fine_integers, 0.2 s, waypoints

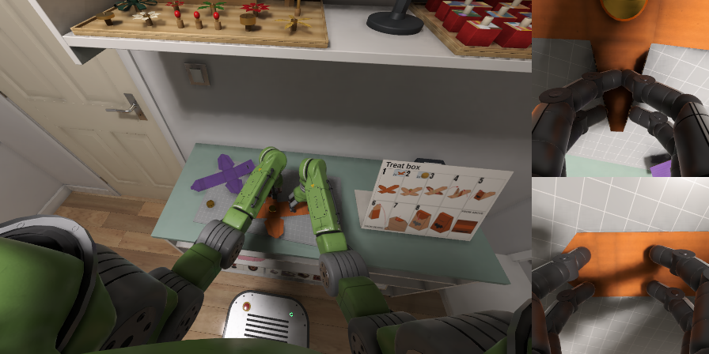R 521 -85 821, 0 0 -100, -26 97 0, 51, tips 19 -33 147, 18 34 147, -18 33 147, -18 -33 147. L 565 59 836, 13 3 -99, -27 96 0, 0, tips 19 6 146, 18 -5 146, -18 -20 145, -18 16 144. Base. Camera 105 10 1580, 58 9 -81, 15 -99 0
52105,-8477,82077,-4145,31095,33,5074,1866,-3310,14686,1842,3364,14653,-1842,3286,14660,-1842,-3348,14663,56506,5922,83637,-4037,29850,255,0,1864,567,14648,1842,-479,14578,-1842,-1963,14454,-1842,1597,14364,0,0,0

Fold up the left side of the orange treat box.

51947,-8522,81727,-4174,31105,-1,4820,1867,-3222,14689,1842,3064,14653,-1842,3273,14664,-1842,-3254,14683,56825,6087,83446,-4181,31242,-31,0,1859,-722,14040,1842,1236,13768,-1842,-898,14123,-1842,1126,14175,9,-54,2
